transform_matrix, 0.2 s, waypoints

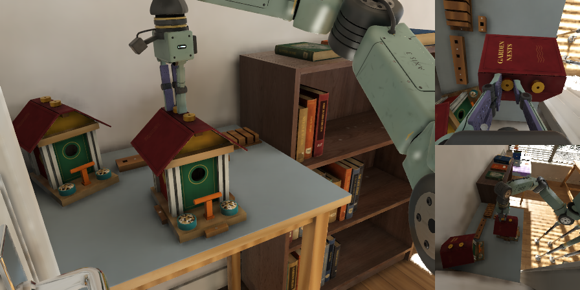R 751 134 230, 0 0 -100, -100 -8 0, 22. Base. Camera 111 356 432, 82 -40 -41, -45 -89 -4
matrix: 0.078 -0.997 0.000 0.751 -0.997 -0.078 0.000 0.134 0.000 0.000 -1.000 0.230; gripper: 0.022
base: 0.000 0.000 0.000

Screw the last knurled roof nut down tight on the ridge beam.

matrix: -0.002 -1.000 0.000 0.752 -1.000 0.002 0.000 0.134 0.000 0.000 -1.000 0.230; gripper: 0.000
